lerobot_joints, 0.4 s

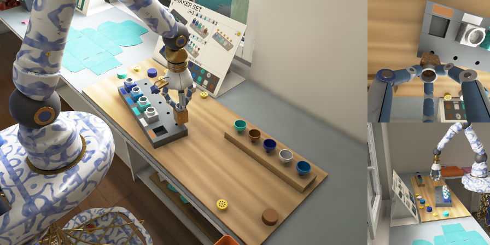R joints 0 24 -11 119 7 37 -76, 456 -63 134, 2 0 -100, 50 87 1, 25, tips 0 -21 145, 18 10 145, -18 10 146. Torso joints 506. Base. Camera -40 -661 798, 47 55 -69, 75 -66 -2
{"j1.pos": 0.0, "j2.pos": 24.0, "j3.pos": -10.6, "j4.pos": 118.7, "j5.pos": 7.3, "j6.pos": 36.5, "j7.pos": -75.7, "grip.pos": 18, "thumb_x.pos": 0.0, "thumb_y.pos": -20.8, "thumb_z.pos": 145.0, "index_x.pos": 17.7, "index_y.pos": 10.1, "index_z.pos": 145.4, "middle_x.pos": -17.9, "middle_y.pos": 10.1, "middle_z.pos": 145.7, "t1.pos": 505.6, "forward.pos": 0.0, "left.pos": 0.0, "turn_left.pos": 0.0}

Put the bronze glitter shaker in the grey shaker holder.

{"j1.pos": -1.4, "j2.pos": 15.4, "j3.pos": -9.2, "j4.pos": 133.2, "j5.pos": 4.8, "j6.pos": 30.9, "j7.pos": -77.9, "grip.pos": 7, "thumb_x.pos": 0.0, "thumb_y.pos": -7.4, "thumb_z.pos": 138.3, "index_x.pos": -1.7, "index_y.pos": -0.3, "index_z.pos": 134.5, "middle_x.pos": 1.2, "middle_y.pos": -0.8, "middle_z.pos": 134.7, "t1.pos": 505.6, "forward.pos": 0.0, "left.pos": 0.0, "turn_left.pos": 0.0}
